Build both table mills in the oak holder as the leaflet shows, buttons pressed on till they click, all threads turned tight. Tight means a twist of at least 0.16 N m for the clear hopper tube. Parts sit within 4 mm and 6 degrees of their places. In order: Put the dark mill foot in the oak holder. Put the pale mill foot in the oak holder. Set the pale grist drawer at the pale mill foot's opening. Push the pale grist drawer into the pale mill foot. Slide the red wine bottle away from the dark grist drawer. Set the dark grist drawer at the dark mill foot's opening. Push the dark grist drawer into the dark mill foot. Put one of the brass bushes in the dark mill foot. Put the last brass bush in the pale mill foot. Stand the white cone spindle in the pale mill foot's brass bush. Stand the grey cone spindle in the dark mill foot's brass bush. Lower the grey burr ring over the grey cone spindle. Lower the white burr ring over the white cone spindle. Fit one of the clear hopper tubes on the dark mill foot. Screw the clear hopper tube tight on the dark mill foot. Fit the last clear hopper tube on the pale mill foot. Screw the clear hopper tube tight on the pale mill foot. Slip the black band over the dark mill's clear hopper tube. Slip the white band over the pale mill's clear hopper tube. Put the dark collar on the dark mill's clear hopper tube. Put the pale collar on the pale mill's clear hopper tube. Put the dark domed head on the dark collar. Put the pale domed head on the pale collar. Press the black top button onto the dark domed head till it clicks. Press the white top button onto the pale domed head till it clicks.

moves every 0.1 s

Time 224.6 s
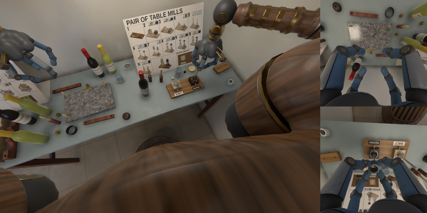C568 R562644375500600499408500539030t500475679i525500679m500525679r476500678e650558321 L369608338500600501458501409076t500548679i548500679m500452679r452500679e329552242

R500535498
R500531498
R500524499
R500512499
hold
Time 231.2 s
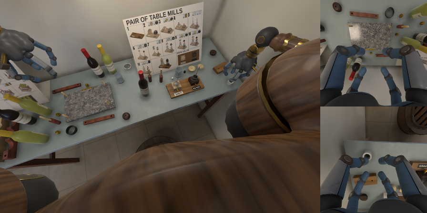C567 R625668376500600500408500539049t500466679i534500679m500534679r466500679e663567283 L369608338500600501458501409076t500548679i548500679m500452679r452500679e328552242

R519518498
R507515498
R501508499
hold
R499498499500500500500
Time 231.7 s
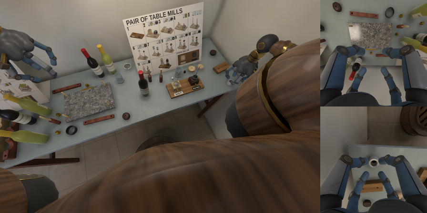C567 R630675375500600501408500538049t500466679i534500679m500534679r466500679e663572281 L369608338500600501458501409076t500548679i548500679m500452679r452500679e328552242

hold
hold
hold
hold
R499509498
R499519498500501500500
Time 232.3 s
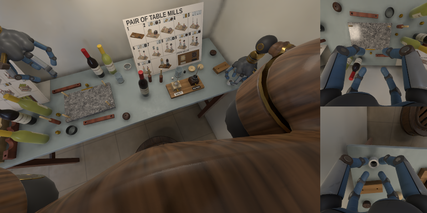C567 R630678375500600500408500539049t500466679i534500679m500534679r466500679e663572281 L369608338500600501458501409076t500548679i548500679m500452679r452500679e328552242

R499520499e498509506
R500515500e498506507
R500508499e499504503
Re499504502
hold
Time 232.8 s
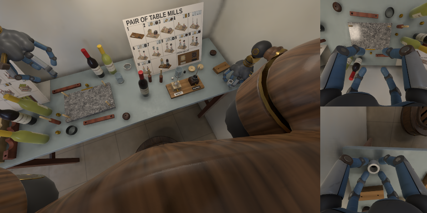C567 R630684375500600500408500539049t500466679i534500679m500534679r466500679e662576283 L369608338500600501458501409076t500548679i548500679m500452679r452500679e328552242

hold
hold
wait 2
Rt500505500i494500500m500495500r505500500
hold
Rt500505500i494500499m500495500r505500500
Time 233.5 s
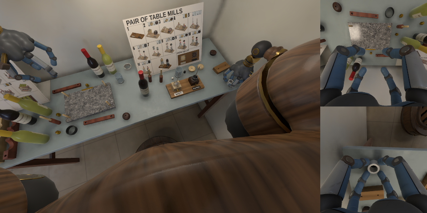C567 R630684375500600500408500539040t500470679i529500679m500530679r470500679e662576283 L369608338500600501458501409076t500548679i548500679m500452679r452500679e328552242

Rt500505500i494500499m500495500r505500500
Rt500505500i494500500m500495500r505500500
Rt500505500m500495500r505500500
Rt500500499i500501500m500498500r501500500
Rt500505497i493500496m500493496r507500496
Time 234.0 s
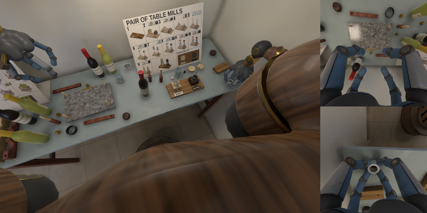C567 R630684375500600500408500539034t500474679i526500680m500527680r473500680e662576283 L369608338500600501458501409076t500548679i548500679m500452679r452500679e328552242

Rt500510495i486500492m500486493r514500493
Rm500487493r513500493
Rt500509496i487500494m500488494r512500494
Rt500508496
hold
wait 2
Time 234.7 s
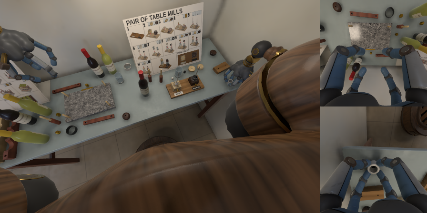C567 R630684375500600500408500539031t500475679i525500679m500525679r475500678e662576283 L369608338500600501458501409076t500548679i548500679m500452679r452500679e328552242

R497489498
R494478497
R485471494
R475468492
R465467490t500509496i486500493m500487494r513500494e501481505
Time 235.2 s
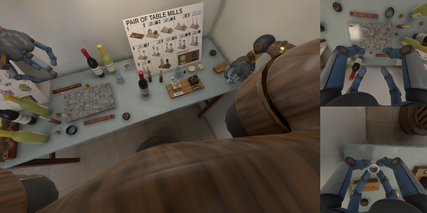C567 R624673374500600501408500539031t500475679i525500679m500525679r475500678e663571281 L369608338500600501458501409076t500548679i548500679m500452679r452500679e328552242

R458468488t500510495i485500492m500486493r514500493e499482511
R455469487t500511494i483500491m500484492r516500492e499485511
R454471486t500512494i482500491m500483491r517500491e498488513
R453472487e497488518
R452473487
